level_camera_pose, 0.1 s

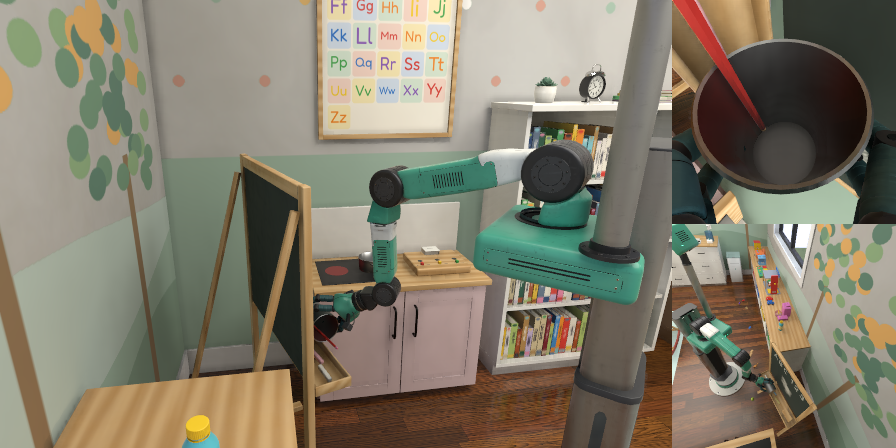R -60 684 1195, -81 52 27, -58 -77 -27, 77, tips 18 -47 146, 18 46 147, -18 47 147, -18 -47 147. Camera 1321, 0 30 95, 100 0 0
R485671549419552527442423473077t500500500i500500500m500500500r500500500

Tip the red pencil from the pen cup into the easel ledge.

R485672547417544534445423466062t500518498i500470496m500470496r500530496
